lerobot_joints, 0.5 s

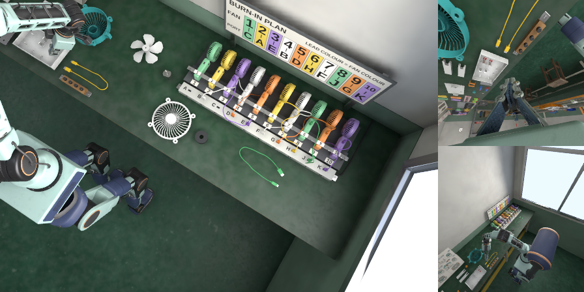R joints -32 39 -23 103 54 72 24, 411 270 178, -35 54 -77, -74 -67 -13, 0. Torso joints 371. Base. Camera 246 -600 1232, 16 12 -98, 52 -86 -1
{"j1.pos": -31.7, "j2.pos": 38.6, "j3.pos": -23.0, "j4.pos": 103.0, "j5.pos": 54.3, "j6.pos": 72.1, "j7.pos": 23.7, "grip.pos": 0, "t1.pos": 371.5, "forward.pos": 0.0, "left.pos": 0.0, "turn_left.pos": 0.0}

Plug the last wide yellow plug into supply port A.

{"j1.pos": -27.2, "j2.pos": 42.9, "j3.pos": -19.2, "j4.pos": 112.0, "j5.pos": 71.1, "j6.pos": 64.4, "j7.pos": 22.9, "grip.pos": 20, "t1.pos": 371.4, "forward.pos": 0.0, "left.pos": -0.2, "turn_left.pos": 0.0}
